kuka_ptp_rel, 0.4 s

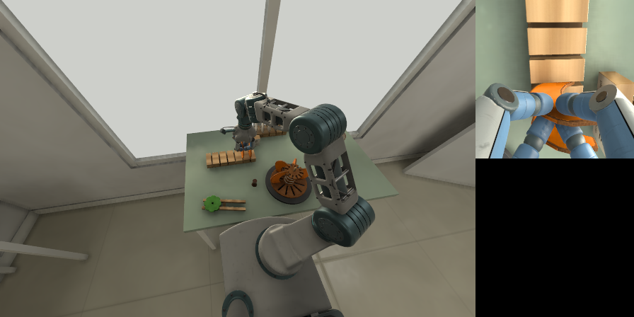R joints 79 -104 35 80 5 58 67, 536 25 112, 11 0 -99, 69 -72 7, 11, tips 0 -16 156, 15 0 157, 0 14 157, -14 0 156. Torso joints 581. Base. Camera 13 150 724, 59 -11 -80, -18 -98 0

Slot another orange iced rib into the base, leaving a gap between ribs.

PTP_REL {A1 0.05, A2 -0.58, A3 -10.14, A4 1.27, A5 2.77, A6 8.90, A7 1.24}
GRIP(0.0)
SET_middle({middle_x 0.0, middle_y 1.3, middle_z 0.2})
SET_ring({ring_x -0.9, ring_y 0.0, ring_z 1.3})
